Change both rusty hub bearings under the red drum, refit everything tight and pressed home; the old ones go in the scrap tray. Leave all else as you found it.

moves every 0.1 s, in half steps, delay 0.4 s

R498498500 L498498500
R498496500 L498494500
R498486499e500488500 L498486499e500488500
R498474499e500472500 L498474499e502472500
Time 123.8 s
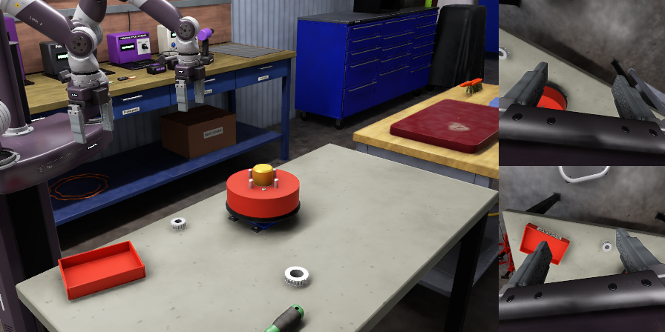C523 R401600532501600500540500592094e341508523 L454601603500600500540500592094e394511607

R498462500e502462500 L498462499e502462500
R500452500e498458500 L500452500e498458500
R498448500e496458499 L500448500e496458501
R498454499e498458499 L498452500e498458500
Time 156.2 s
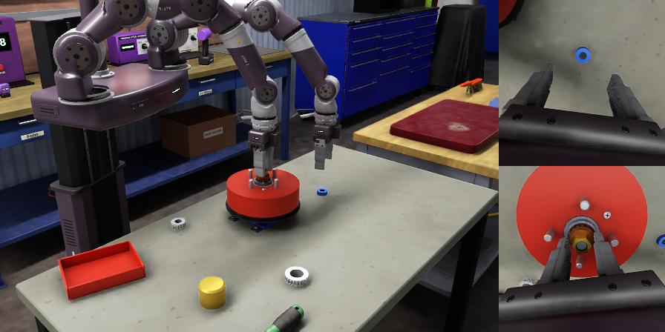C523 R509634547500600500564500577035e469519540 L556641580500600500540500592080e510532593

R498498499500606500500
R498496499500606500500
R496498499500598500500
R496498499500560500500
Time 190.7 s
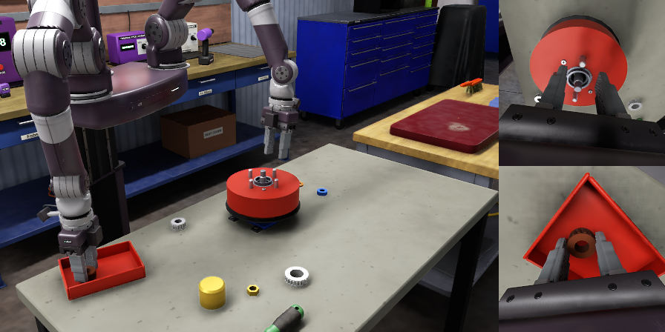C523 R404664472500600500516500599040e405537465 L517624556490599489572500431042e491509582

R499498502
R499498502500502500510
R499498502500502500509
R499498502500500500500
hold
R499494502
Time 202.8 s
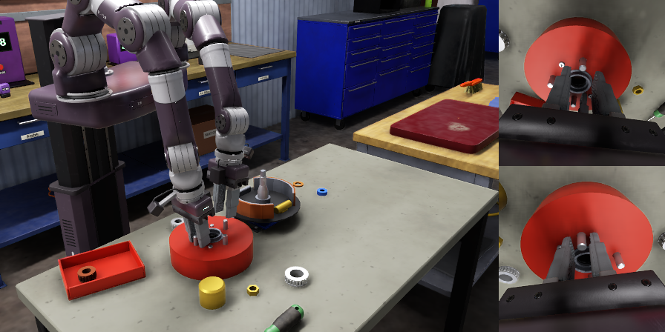C523 R469653488510599511428500569025e445529494 L485639506490599489577500436032e471526552

L549468587521464491500
L549476587517466492500
L548486583509470494500
L541494572503476495500
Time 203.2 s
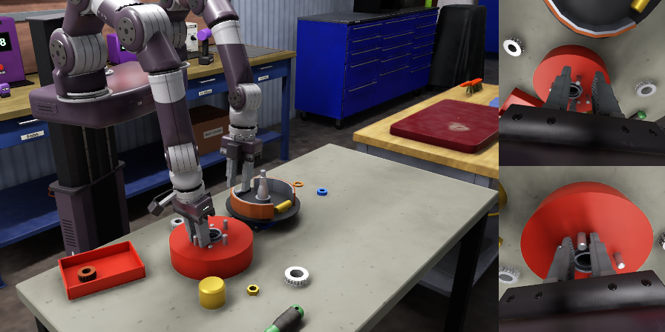C523 R469653488510599511428500569025e445529494 L494629523493599493590504456032e476514561

L531498552501484496500
L520498532499492496500
hold
hold
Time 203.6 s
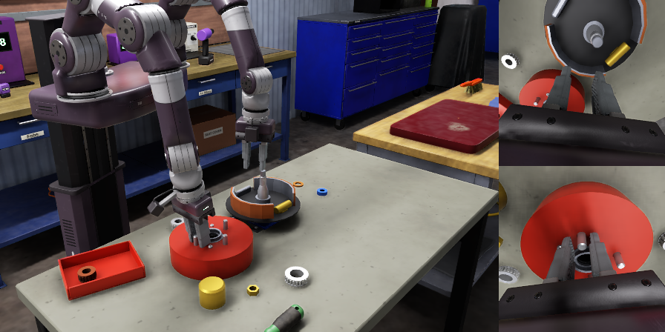C523 R469653488510599511428500569025e445529494 L505625541498600500598502479032e480509569

hold
hold
hold
L500498500
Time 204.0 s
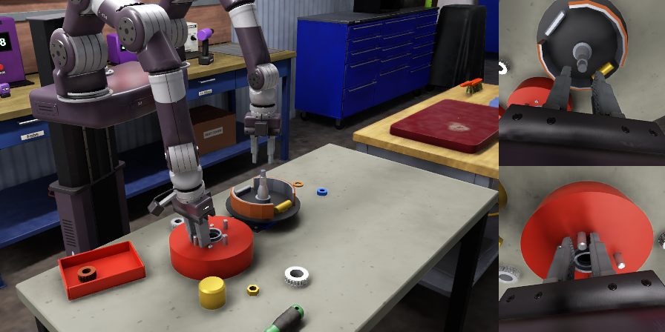C523 R469653488510599511428500569025e445529494 L508625547500600500599500484032e482508572

hold
L500500500
hold
hold
L499498502500498500525
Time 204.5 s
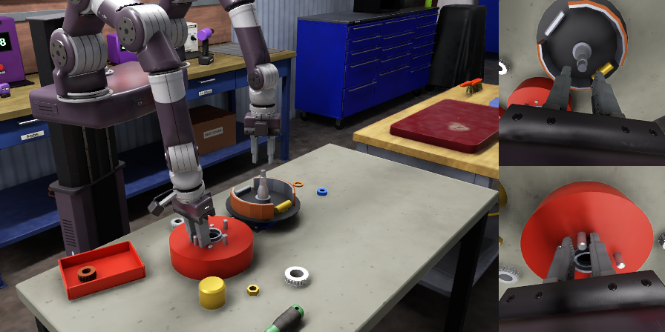C523 R469653488510599511428500569025e445529494 L508625546500600500599500484032e482508572

hold
L499498502500500500500
hold
L500502502
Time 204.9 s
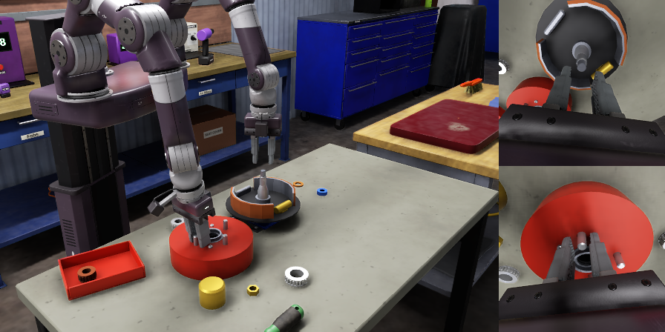C523 R469653488510599511428500569025e445529494 L508625546500600500599500484032e482508571

L499522504
L499544506
L499556504
L500558502
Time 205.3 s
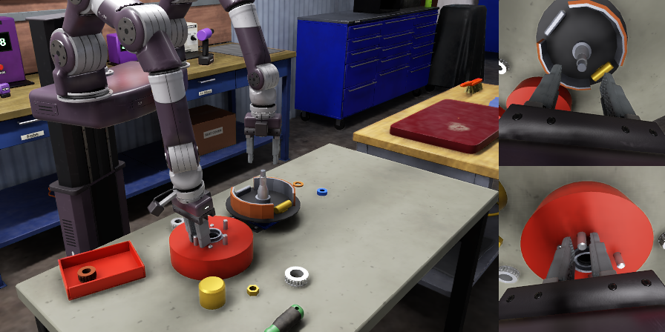C523 R469653488510599511428500569025e445529494 L508625546500600500599500485057e482508571

L499554502
L499548502
L499536502
L499524502
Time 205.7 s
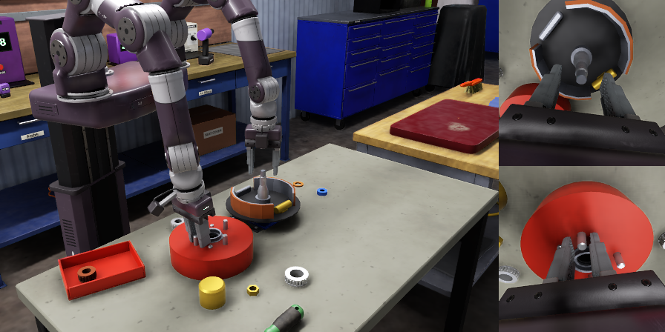C523 R469653488510599511428500569025e445529494 L509637547500600500599500485057e485518569

L499510502
L498502500
hold
hold
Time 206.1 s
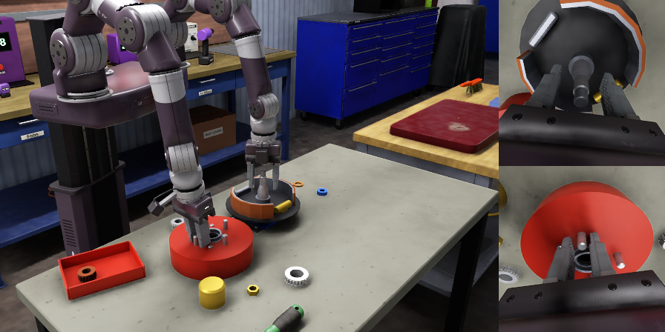C523 R469653488510599511428500569025e445529494 L509645547500600500599500485057e487525567

R500502500500500500507 L500498502500500500460
L499498502500500500460
L499498502500500500460
R500502502 L498498500500500500490
R500500502 L498496500500500500490
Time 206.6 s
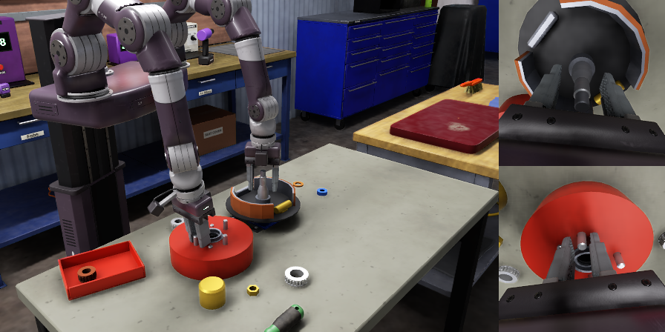C523 R469653488510599511428500569027e445529494 L508646547500600500599500485057e487525567

R498492500 L500486500500500500490
R495480497 L500470500
R493462497 L500442500
R493450504 L500410500
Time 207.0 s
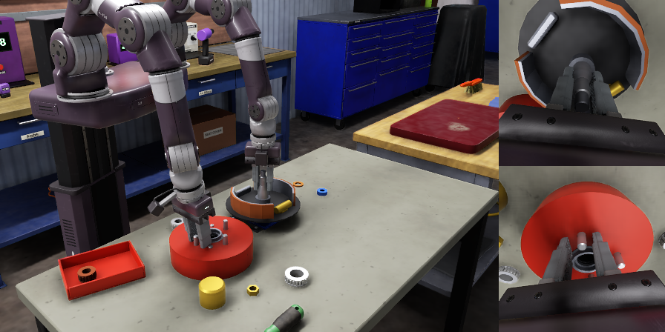C523 R469653488510599510428500569032e445529494 L508646547500600500599500485027e487525567

R498446517 L501398504499500494480
R511450528502500501500 L504398507
R497500503500500500500 L497498503500500500500
hold
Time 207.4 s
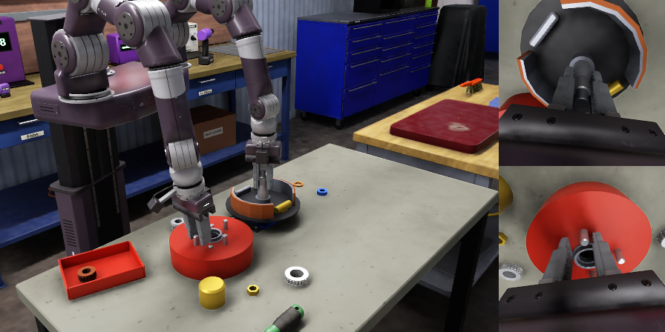C523 R469647487510599511428500569032e443522495 L508640547498600501599502485019e485518569

hold
hold
hold
R499498502500500500540 L497498503500500500540
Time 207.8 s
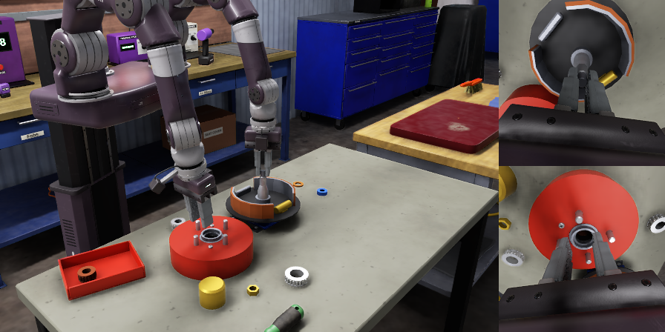C523 R468643489510599511428500569032e443520496 L508635547500600500599500485015e484516569

R499498502500500500540 L497498503500500500540
R496500501500500500540 L497498503500500500540
R498500500500500500526 L499498502500500500540
hold
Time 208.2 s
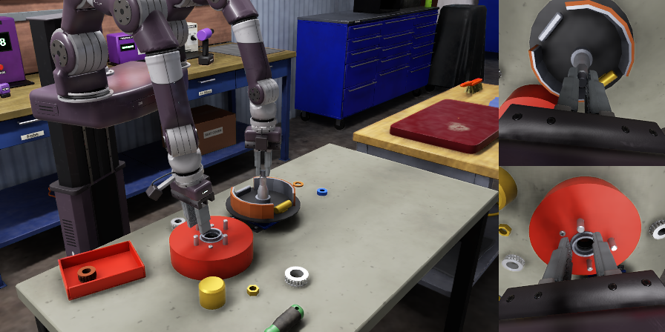C523 R469643488511599511428500569038e443520496 L508635547500600500599500485024e484516569

hold
hold
L499482504
R499496502 L499458506500498500500
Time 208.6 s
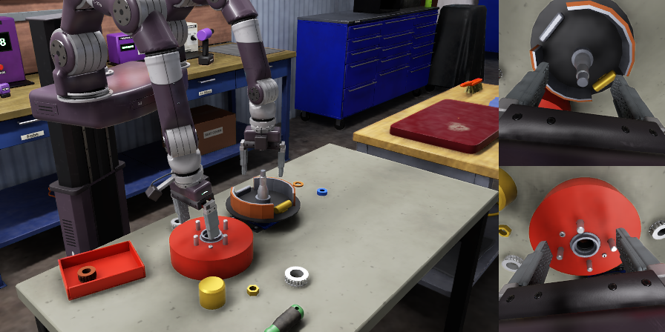C523 R469643488510599511428500569094e444520495 L508634547500600501599500485094e484515569

R509494510502520500500 L507450521500494500500
R521494518509550502500 L515456540500488500500
R528494522513566503500 L527466564500480500500
R530492522513570505500 L536474584500472500500
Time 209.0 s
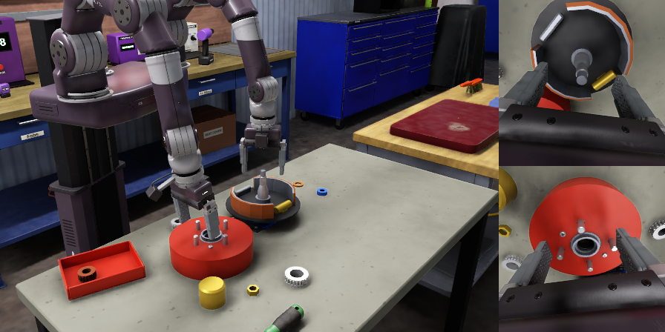C523 R469643488510599511428500569094e444520496 L508630547500600500599500486094e483512571

R527492520513570505500 L541478595500468500500
R525492519515570505500 L541480597500466500500
R525492519516570507500 L539478598502466500500
R524492517516568507500 L540478600502466500500
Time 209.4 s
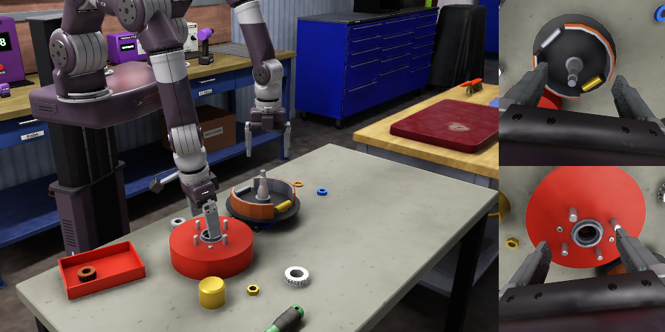C523 R474642492513598513465492593094e447519497 L514622560500600500600500500094e485505580

R524494517518568506500 L541480595502470500500
R525494519518568506500 L537482590502472500500
R525494519518566508500 L531484573502478500500
R527492518516560509500 L522488552502486500500
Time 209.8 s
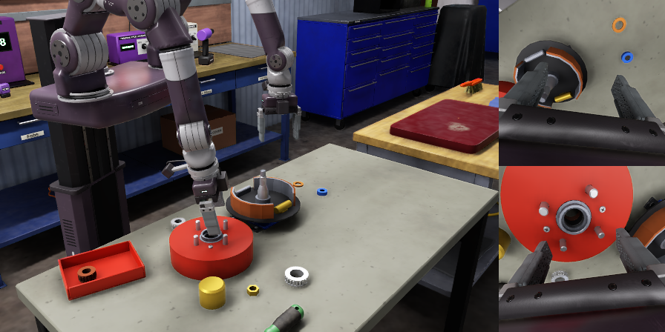C523 R480641496517597516518481596094e451519498 L523618581500600499597500526094e490500595

R518494514511540504500 L511492528
R505496505 L502496510
R498498499502502500500
R496498499
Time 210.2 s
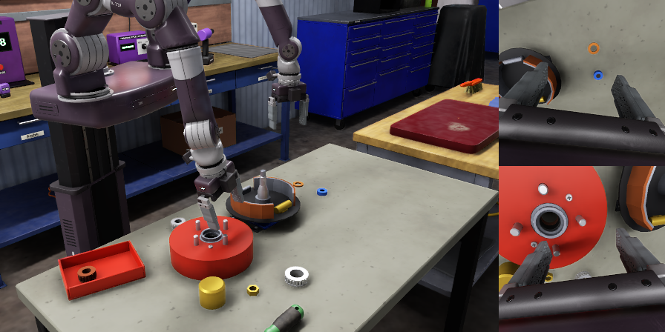C523 R486640500520596519563472572094e454518499 L530615597500600499591501542094e492499605

R498498500
hold
R492510508
R481526515
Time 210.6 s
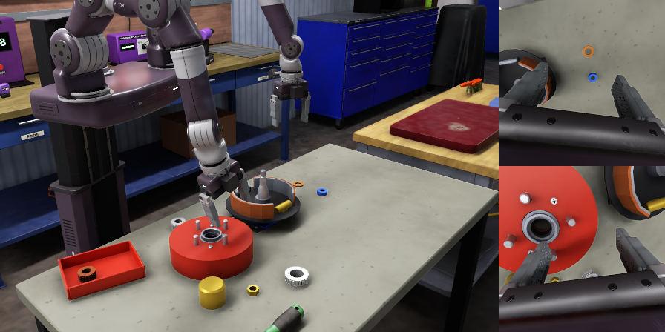C523 R487639500521596520569471567094e455518499 L531614598500600500591500542094e492499605

R481532515
R484532512
R491530506
R497526503
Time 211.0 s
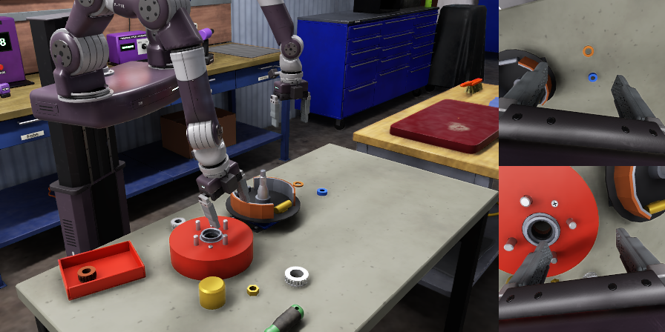C523 R485642502521596520568471567094e454521500 L531614599500600500591500542094e492499605

R501520504
R504514507
R504510507
R501508504
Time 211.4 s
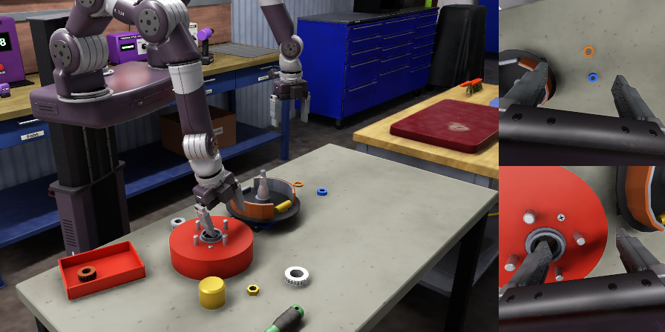C523 R484649504521596521568471567094e454527500 L531614598500600500591500542094e492499605

R499510504
R499514504
hold
hold
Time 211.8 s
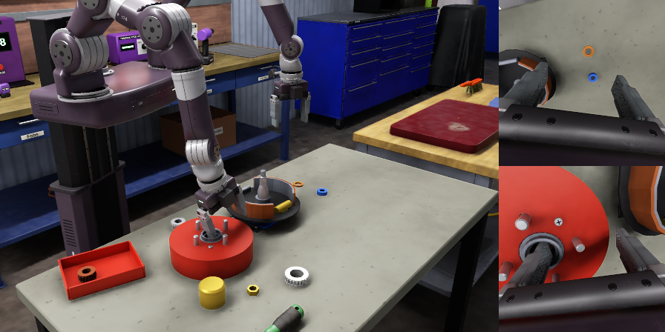C523 R485652505521596520568471567094e455530501 L531614599500600500591500542094e492499605

R499506504
hold
hold
R499508504
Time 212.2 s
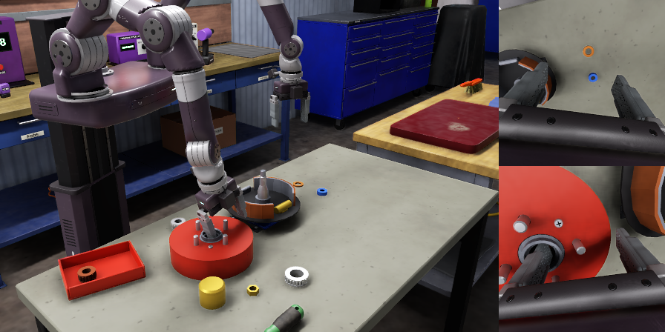C523 R485653505520596519569472567094e455530502 L531614598500600500591500542094e492499605

R499512506
R499516506
R500516508
R500516508
hold
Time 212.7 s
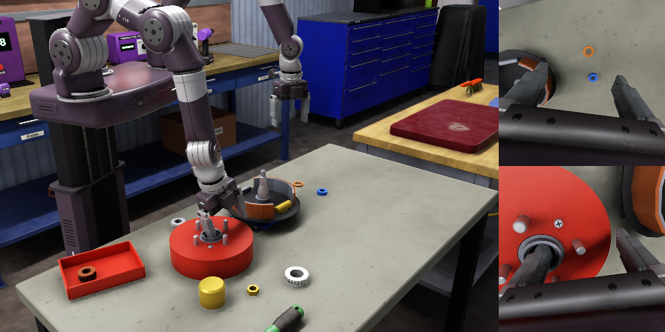C523 R485653505520596519569473567094e455531502 L531614599500600500591500542094e492499605

hold
R500518508
R500524508509500494500
R500528508
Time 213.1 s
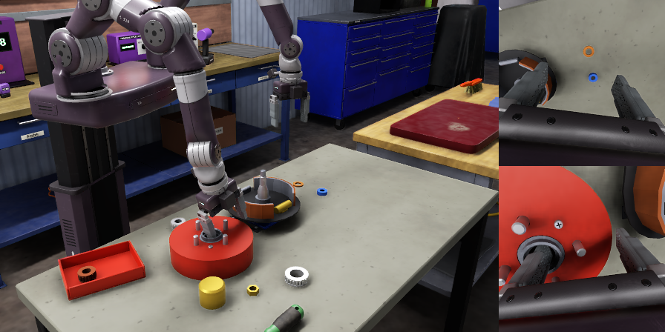C523 R485654505520596518569474568094e456531502 L530614599500600500591500542094e493499605

R500532508
hold
hold
hold
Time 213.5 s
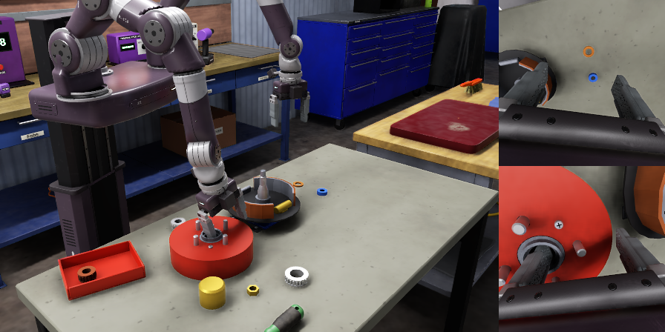C523 R484654505520596517568473568093e456532502 L530614599500600500591500542094e493499605

hold
R499514504
R498498500509500496500
R495484495
